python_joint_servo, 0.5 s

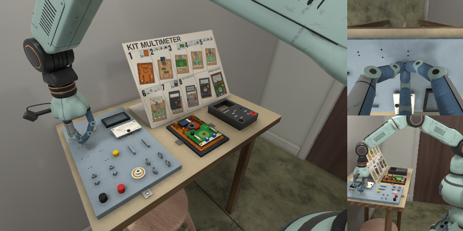R joints -27 53 69 -4 51 52, 544 292 40, 0 0 -100, 92 -39 0, 0, tips 0 -9 146, 7 4 146, -6 4 146. Torso joints 290. Camera 33 255 399, 73 -40 -55, -49 -87 -1
arm.servo_j([-0.476, 0.933, 1.210, -0.070, 0.891, 0.915])
arm.gripper.move(0.000)
arm.move_thumb(0.000, -0.009, 0.146)
arm.move_index(0.007, 0.004, 0.146)
arm.move_middle(-0.006, 0.004, 0.146)
torso.move(0.290)

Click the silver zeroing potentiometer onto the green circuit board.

arm.servo_j([-0.339, 0.744, 1.566, -0.077, 0.723, 0.793])
arm.move_thumb(0.000, 0.001, 0.141)
arm.move_index(-0.005, -0.003, 0.138)
arm.move_middle(0.007, -0.004, 0.137)
